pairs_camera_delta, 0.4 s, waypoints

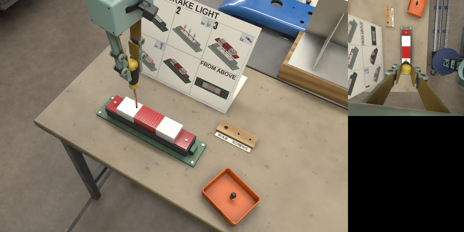R -112 -126 821, -1 56 83, -62 65 -44, 31. Camera 890, 3 -55 -83

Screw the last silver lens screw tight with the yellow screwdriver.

position x=-49 y=-24 z=+15 rotation rx=+1.2 ry=-22.9 rz=-32.8 grip=-8
